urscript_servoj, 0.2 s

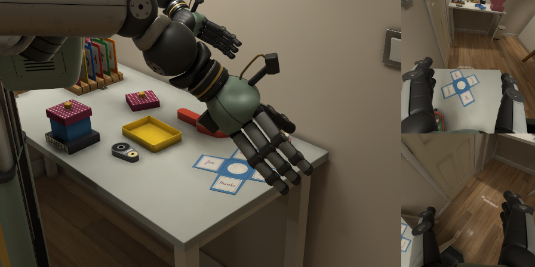R joints 47 121 -46 137 -42 -14 -140, 456 -505 385, 72 -17 -67, -22 -97 0, 126, tips 0 -75 145, 23 74 147, 0 74 147, -23 74 147. L joints 3 48 7 143 -68 -6 167, 428 118 309, 44 -76 -48, -85 -52 5, 126, tips 0 76 145, 23 -74 147, 0 -74 147, -23 -74 147. Torso joints 805. Base. Camera 242 -1201 807, 10 87 -48, 99 -13 -2
servoj([0.8265, 2.1142, -0.8055, 2.3835, -0.7248, -0.2358, -2.4462]) # right
rq_move(0) # right
set_thumb([0.000, -0.075, 0.145]) # right
set_index([0.023, 0.074, 0.147]) # right
set_middle([0.000, 0.074, 0.147]) # right
set_ring([-0.023, 0.074, 0.147]) # right
servoj([0.0487, 0.8406, 0.1221, 2.4925, -1.1890, -0.0974, 2.9116]) # left
rq_move(0) # left
set_thumb([0.000, 0.076, 0.145]) # left
set_index([0.023, -0.074, 0.147]) # left
set_middle([0.000, -0.074, 0.147]) # left
set_ring([-0.023, -0.074, 0.147]) # left
set_torso([0.805])
set_base([0.000, 0.000, 0.0000])

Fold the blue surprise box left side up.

servoj([0.8255, 2.1054, -0.8134, 2.3786, -0.7168, -0.2329, -2.4414]) # right
set_base([0.000, 0.000, -0.0001])
